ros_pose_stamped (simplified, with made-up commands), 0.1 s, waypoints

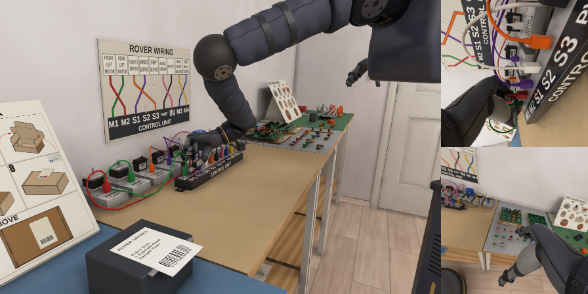R 466 -275 289, -13 32 -94, 92 39 0, 96, tips 15 -12 123, 21 106 124, 4 106 125, -13 107 122, -28 104 102. L 352 517 50, -39 63 -67, -77 -62 -13, 0, tips 14 -36 123, 16 -56 125, 7 -45 63, -10 -43 56, -22 -42 51. Base. Camera -440 760 335, 88 -39 -25, -40 -92 2
right_pose: {position: {x: 0.4659, y: -0.2754, z: 0.2894}, orientation: {x: -0.544, y: -0.821, z: -0.097, w: 0.144}}
right_gripper: {position: 0.0960}
right_thumb: {thumb_x: 0.0150, thumb_y: -0.0121, thumb_z: 0.1231}
right_index: {index_x: 0.0211, index_y: 0.1057, index_z: 0.1242}
right_middle: {middle_x: 0.0040, middle_y: 0.1063, middle_z: 0.1253}
right_ring: {ring_x: -0.0125, ring_y: 0.1067, ring_z: 0.1216}
right_little: {little_x: -0.0281, little_y: 0.1044, little_z: 0.1022}
left_pose: {position: {x: 0.3519, y: 0.5171, z: 0.0500}, orientation: {x: -0.834, y: 0.372, z: 0.337, w: 0.229}}
left_gripper: {position: 0.0000}
left_thumb: {thumb_x: 0.0137, thumb_y: -0.0364, thumb_z: 0.1233}
left_index: {index_x: 0.0160, index_y: -0.0563, index_z: 0.1252}
left_middle: {middle_x: 0.0067, middle_y: -0.0450, middle_z: 0.0628}
left_ring: {ring_x: -0.0102, ring_y: -0.0427, ring_z: 0.0563}
left_little: {little_x: -0.0217, little_y: -0.0419, little_z: 0.0507}
base: {forward: 0.0000, left: 0.0000, turn_left: 0.000}

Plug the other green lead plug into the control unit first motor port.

right_pose: {position: {x: 0.4660, y: -0.2742, z: 0.2899}, orientation: {x: -0.544, y: -0.821, z: -0.097, w: 0.144}}
left_pose: {position: {x: 0.3475, y: 0.5180, z: 0.0395}, orientation: {x: -0.839, y: 0.360, z: 0.333, w: 0.237}}
left_thumb: {thumb_x: 0.0206, thumb_y: -0.0682, thumb_z: 0.1077}
left_index: {index_x: 0.0232, index_y: -0.0235, index_z: 0.1064}
left_middle: {middle_x: 0.0059, middle_y: -0.0450, middle_z: 0.0631}
left_ring: {ring_x: -0.0103, ring_y: -0.0429, ring_z: 0.0567}
left_little: {little_x: -0.0212, little_y: -0.0419, little_z: 0.0505}
base: {forward: -0.0002, left: 0.0000, turn_left: 0.001}
